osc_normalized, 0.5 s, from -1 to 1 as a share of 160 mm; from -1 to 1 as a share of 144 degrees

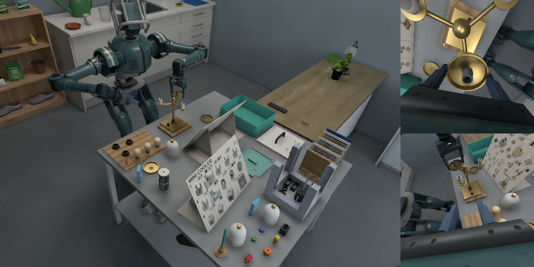R 394 -272 305, 11 81 -57, 99 -15 -1, 45. L 401 72 213, -1 0 -100, -99 -16 1, 86. Base. Camera 1527 -1063 1193, -48 61 -63, 74 67 8

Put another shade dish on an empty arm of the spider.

[0.000, 0.000, 0.000, 0.000, 0.000, 0.000, 0.19, 0.001, 0.003, 0.077, -0.001, -0.001, 0.000, -0.98, 0.000, 0.000, 0.000]
